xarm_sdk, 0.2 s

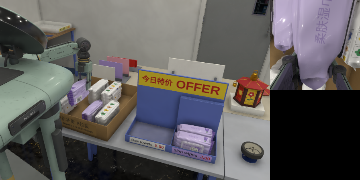R 661 65 953, -10 0 -100, -6 100 1, 33. Base. Camera -355 -568 1570, 84 26 -48, 31 -95 3
arm.set_servo_cartesian([661.4, 64.7, 953.2, 179.5, -5.5, -176.4])
arm.set_gripper_position(231)
base.move(0.0, 0.0, 0.0)

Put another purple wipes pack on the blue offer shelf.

arm.set_servo_cartesian([640.6, 20.5, 971.8, 179.9, -5.9, -168.0])
arm.set_gripper_position(190)
base.move(-0.1, 0.0, 0.0)
